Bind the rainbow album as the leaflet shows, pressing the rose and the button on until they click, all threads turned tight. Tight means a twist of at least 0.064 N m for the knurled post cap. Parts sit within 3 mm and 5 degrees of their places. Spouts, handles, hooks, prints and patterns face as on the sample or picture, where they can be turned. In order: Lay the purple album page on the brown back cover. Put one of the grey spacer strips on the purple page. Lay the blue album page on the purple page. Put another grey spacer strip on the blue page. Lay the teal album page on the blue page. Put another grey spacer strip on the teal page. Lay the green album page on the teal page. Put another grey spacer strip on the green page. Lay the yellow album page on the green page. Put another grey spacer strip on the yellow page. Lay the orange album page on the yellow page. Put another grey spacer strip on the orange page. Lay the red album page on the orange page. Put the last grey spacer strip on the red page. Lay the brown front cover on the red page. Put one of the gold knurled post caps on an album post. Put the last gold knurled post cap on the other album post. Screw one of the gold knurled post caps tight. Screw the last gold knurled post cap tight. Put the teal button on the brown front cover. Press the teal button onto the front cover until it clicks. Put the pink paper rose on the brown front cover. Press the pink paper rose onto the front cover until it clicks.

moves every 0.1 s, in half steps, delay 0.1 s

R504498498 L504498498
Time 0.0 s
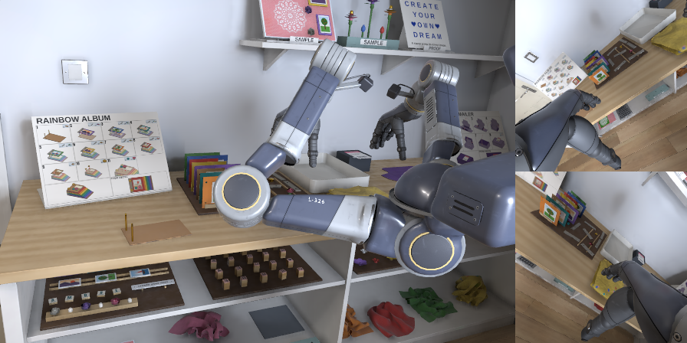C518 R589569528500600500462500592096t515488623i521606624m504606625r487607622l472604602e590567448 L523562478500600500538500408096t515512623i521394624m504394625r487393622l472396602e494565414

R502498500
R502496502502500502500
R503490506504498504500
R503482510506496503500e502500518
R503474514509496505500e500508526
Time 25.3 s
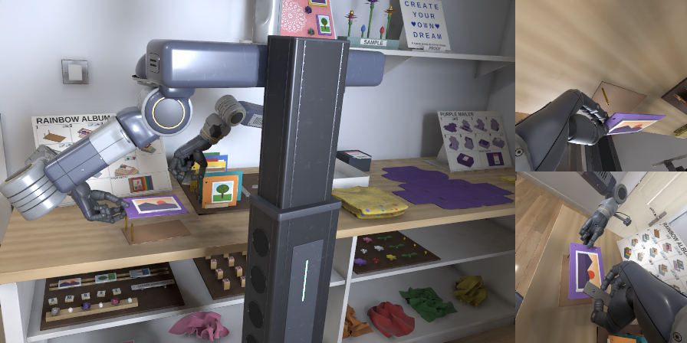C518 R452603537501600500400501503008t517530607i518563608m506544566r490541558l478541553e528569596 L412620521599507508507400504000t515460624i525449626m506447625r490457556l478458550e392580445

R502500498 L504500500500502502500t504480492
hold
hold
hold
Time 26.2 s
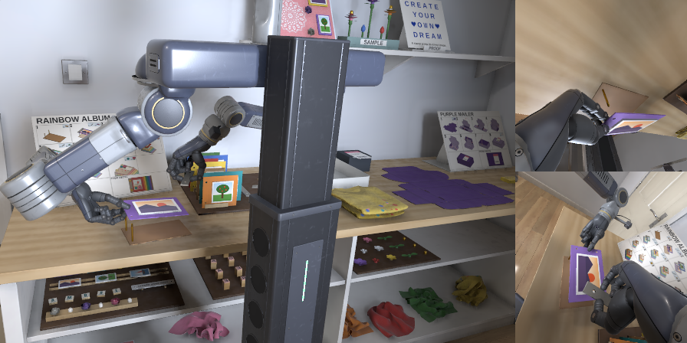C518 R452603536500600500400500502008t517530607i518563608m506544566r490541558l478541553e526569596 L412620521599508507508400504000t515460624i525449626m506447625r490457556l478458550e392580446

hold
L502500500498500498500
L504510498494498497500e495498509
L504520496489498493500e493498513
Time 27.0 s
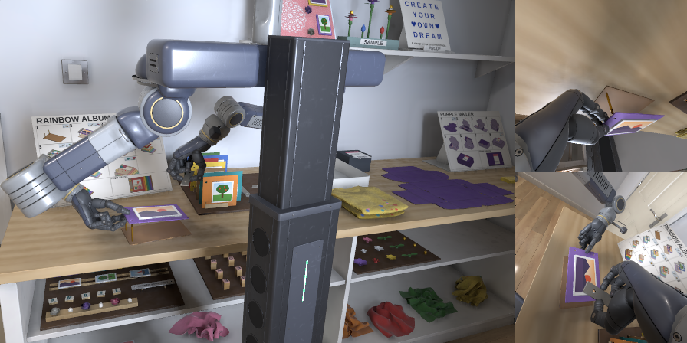C518 R452603536500600500400500502008t517530607i518563608m506544566r490541558l478541553e526569596 L413626521600503507502401514000t515460624i525449626m506447625r490457556l478458550e391581449

L502516498
L502514498
L502508500
hold
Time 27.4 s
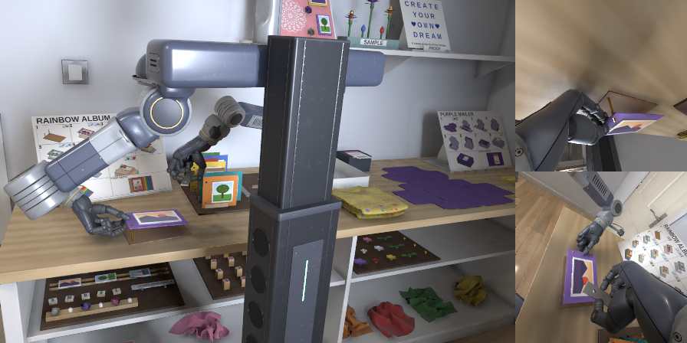C518 R452603536500600500400500502008t517530607i518563608m506544566r490541558l478541553e526569596 L413629521600503507502401513000t515460624i525449626m506447625r490457556l478458550e392582450

hold
L504498500498500502500
L504500500495500509500
L502502500490500517500
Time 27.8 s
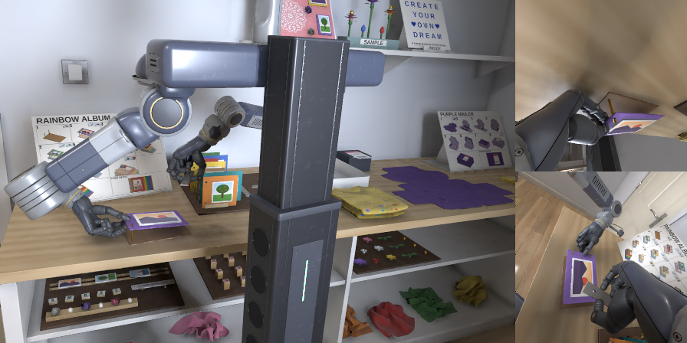C518 R452603536500600500400500502008t517530607i518563608m506544566r490541558l478541553e526569596 L413629521600504507503401514000t515460624i525449626m506447625r490457556l478458550e392582450

L502504500486500525500
L502506500485500530500
L504506500483500530500
L504506500483500530500e481474512
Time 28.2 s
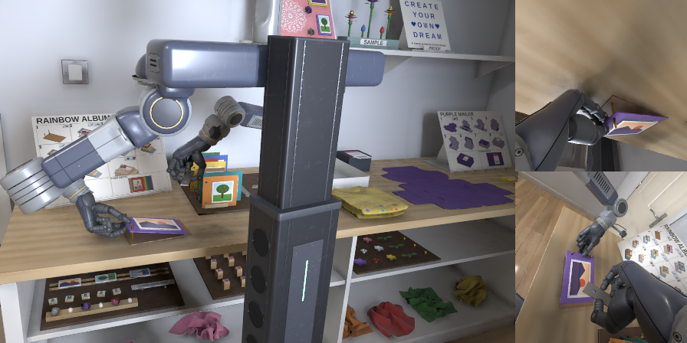C518 R452603536500600500400500502008t517530607i518563608m506544566r490541558l478541553e526569596 L413632521597525505522406525000t515460624i525450626m506447625r490457556l478458550e389577450

L504506502486500525500
L502504500492500517500
L502500500495500509500
hold
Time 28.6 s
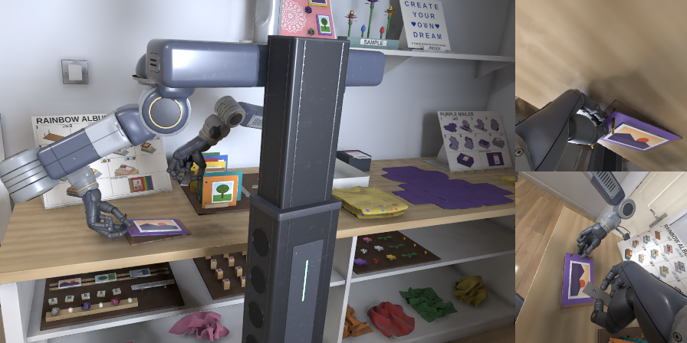C518 R452603536500600500400500502008t517530607i518563608m506544566r490541558l478541553e526569596 L413633521592540503537413533000t514460624i524450625m506445626r490457556l478458550e386574452

Lt506480493m500510495
hold
R500498498500498500500 Lt505485495i497509496m500508496
R485500487498486498500 Lt501495498i499503499m499503499
R466504475498472498500 L504498500t499501500i500499500m499499500
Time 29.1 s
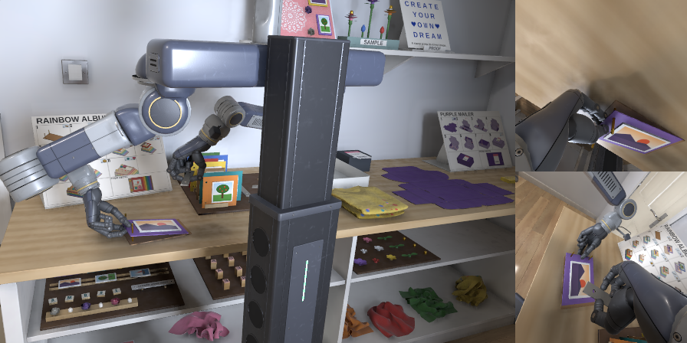C518 R451603536500600500400500500008t517530607i518563608m506544566r490541558l478541553e525569596 L413633521591541502537414534000t515460625i525450626m507445626r490457556l478458550e386574452

R442514463496462498500 L504496500t499502500i500498500m499498500
R423524453496456496500e432490484 L502496500t500503500i500497500m500497500
R413530448496458496500e419492473 L491498495t500504500i500496500m500496500
R411534446496466498500e418500463 L481498488t501505499i499492499m500496499r500502504l500502504
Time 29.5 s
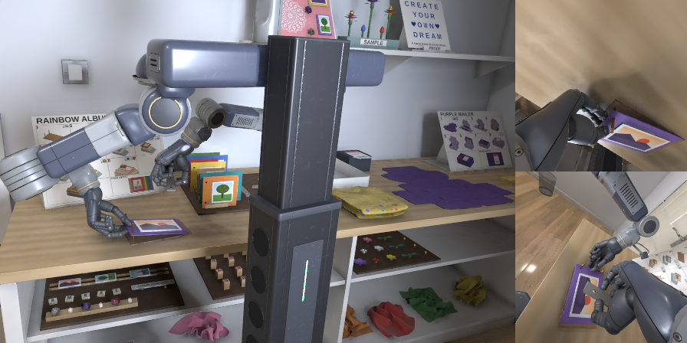C518 R437607527504600498404503471008t517530607i518563608m506544566r490541558l478541553e511567592 L413633521591541502538414534003t514463625i525447626m506442626r490457556l478458550e386574452

R421532453496474500500e428504458 L472498482t501503500i499494500m500499499r500501503l500501503
R436526462498482500500e442504463 L470494485r500502507l501502505
R453524472498488500500e459506470 L463480491r500500504
R468524481498492502500e474508476 L455468496r500500504l500500502
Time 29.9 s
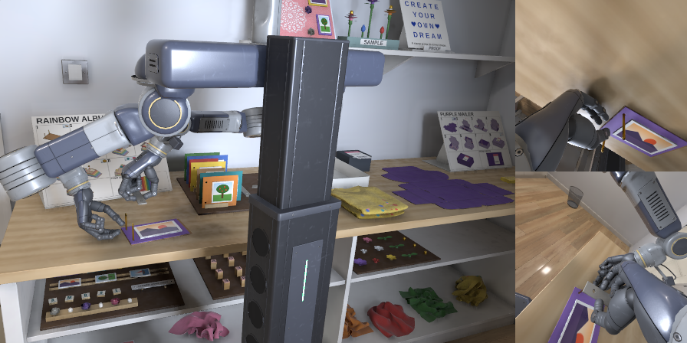C518 R420614517506600497411504454008t517530607i518563608m506544566r490541558l478541553e497568584 L406632518591540502537414534011t515466625i524440626m506440625r490459561l478460555e385571450

R483528490 L454462500r500500502l500500502
R496530496 L458464502r500500502
R502520498500500500500 L468470503r500500502l500500502
L478478502r500500502l500500502
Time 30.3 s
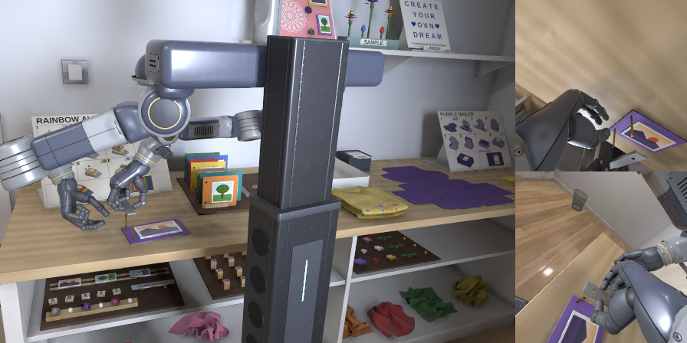C518 R416620516506600496413503452008t517530607i518563608m506544566r490541558l478541553e496570582 L396625518591541502538414534011t515466625i524440626m506440625r490459564l478460557e383567451

L490488499r500501501
Lr500501501
L502498500l501501501
hold
R504500500
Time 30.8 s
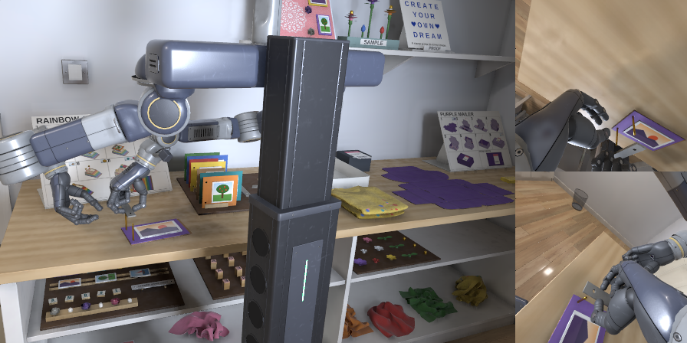C518 R416621516506600496413503451008t517530607i518563608m506544566r490541558l478541553e496570581 L393622518591541502537414534011t515466625i524440626m506440625r490460566l479461560e382565453

R506510501500498502500
R508522501
R508524501498496502500
R508520503
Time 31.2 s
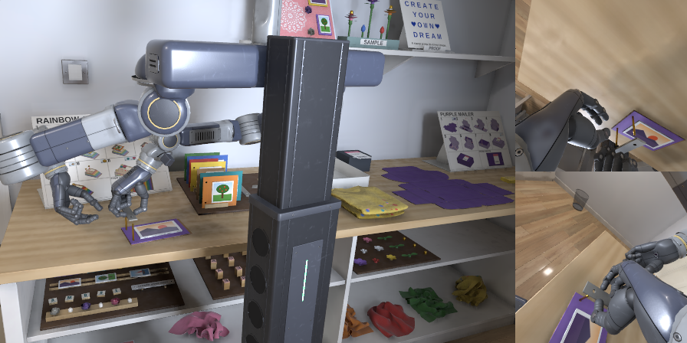C518 R417625516505600496414502450008t517530607i518563608m506544566r490541558l478541553e497573581 L393622518591541502538414534011t515466625i524440626m506440625r490460566l479461560e382565453

R506518501
R504518500
R502518500
R502516500
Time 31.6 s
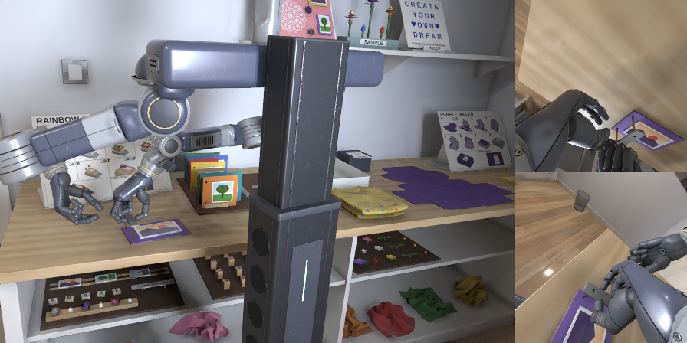C518 R418629516505600496414502449008t517530607i518563608m506544566r490541558l478541553e499575581 L393622518591541502537414534011t515466625i524440626m506440625r490460566l479461560e382565453

hold
hold
hold
hold
R502498500494500497500
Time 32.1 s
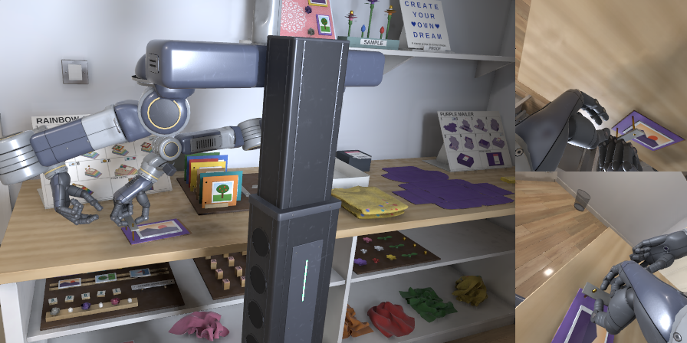C518 R418630516505600496414502449008t517530607i518563608m506544566r490541558l478541553e499576581 L393622518591541502537414534011t515466625i524440626m506440625r490460566l479461560e382566453

R500496500487500493500e500498500
R500498502489500495500
hold
hold
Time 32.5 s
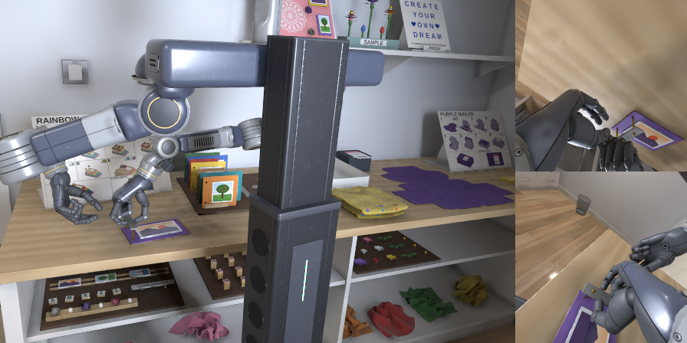C518 R417630516508599489414501449008t517530607i518563608m506544566r490541558l478541553e499576581 L393622518591541502537414534011t515466625i524440626m506440625r490460566l479461560e382565453

R504500498
hold
R504500500
hold
R502500500
hold
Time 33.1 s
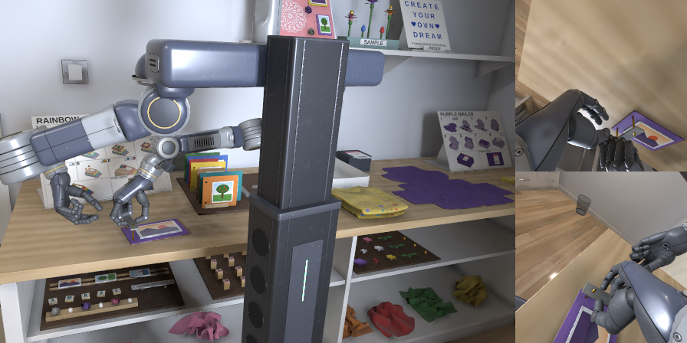C518 R418630516508599489414501449008t517530607i518563608m506544566r490541558l478541553e499576581 L393622518591541502537414534011t515466625i524440626m506440625r490460566l479461560e382565453

hold
hold
R502514500500500498500
R504526500500500496500
R504518500
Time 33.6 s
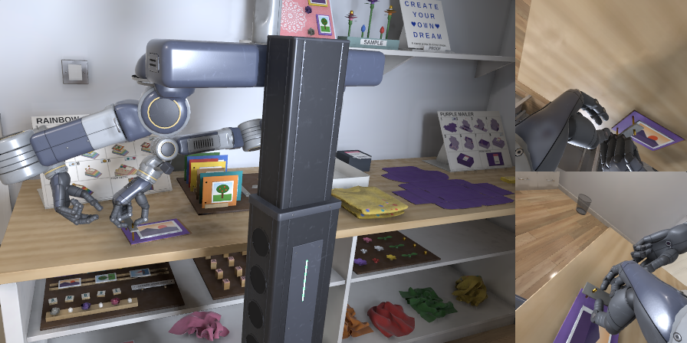C518 R418632516509599489414502449008t517530607i518563608m506544566r490541558l478541553e499576580 L393622518591541502538414534011t515466625i524440626m506440625r490460566l479461560e382565453

hold
hold
Rt500502499i500497499
R502500500t500501500i500499500
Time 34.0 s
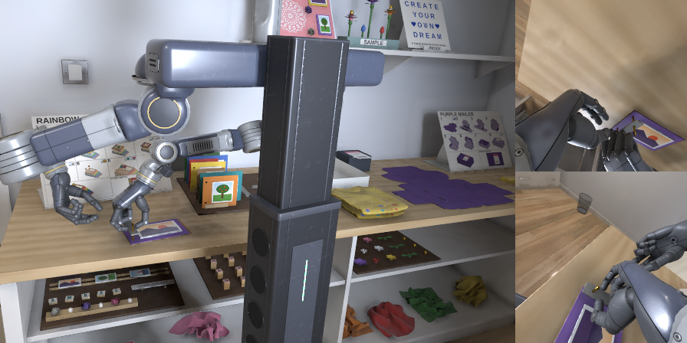C518 R418634516510599489414503449008t517530607i518563608m506544566r490541558l478541553e499577579 L393622518591541502538414534011t515466625i524440626m506440625r490460566l479461560e382565453

Rt500499500i500501500
R502496498t500497500i500502500
R502478498t500496500i500504500
R504458500t499495500i499507500m500499504r500500502l500500502
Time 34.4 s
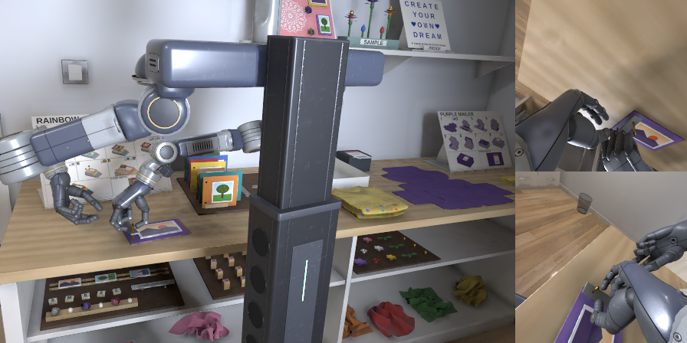C518 R418632516510599489414503449012t517527607i518565608m506544566r490541558l478541553e499577580 L393622518591541502537414534011t515466625i524440626m506440625r490460566l479461560e382565453

R504444500m500499505r500500504e493474513
R502438500m500500506r500499503l501498503e489468513
R502446500m500500505r500500502l501498503
R502462500r500500502l501499504
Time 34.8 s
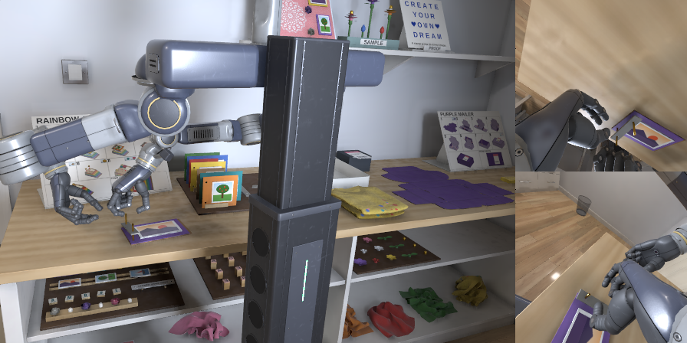C518 R418620516510599489414503449018t516524607i517570608m506544572r490541562l479539556e497571582 L393622518591541502537414534011t515466625i524440626m506440625r490460566l479461560e382566453

R502480500r500500502
Rm500500501r500500502
R504498498r500500502
Rr500500502
hold
Rt501498503i500503505m500500504
